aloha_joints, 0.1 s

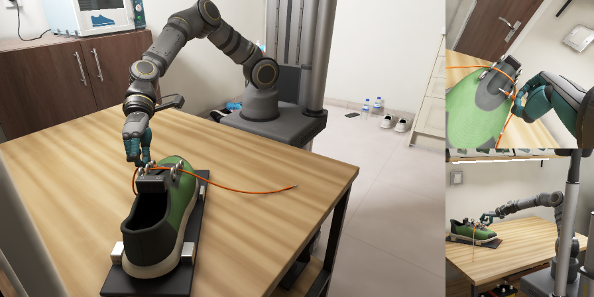R joints 37 43 50 86 28 19 -62, 639 108 894, 23 32 -92, 79 48 37, 0, tips 14 32 91, 16 42 92, 6 38 53. Torso joints 424. Base. Camera 893 537 1193, -66 -57 -48, -64 77 -4
[0.638, 0.753, 0.870, 1.504, 0.487, 0.338, -1.084, 0.00, 0.014, 0.032, 0.091, 0.016, 0.042, 0.092, 0.006, 0.038, 0.053, 0.424, 0.000, 0.000, 0.000]

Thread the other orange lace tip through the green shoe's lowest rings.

[0.643, 0.746, 0.879, 1.522, 0.491, 0.327, -1.086, 0.00, 0.016, 0.041, 0.086, 0.018, 0.033, 0.086, 0.006, 0.038, 0.053, 0.424, 0.000, 0.000, 0.000]
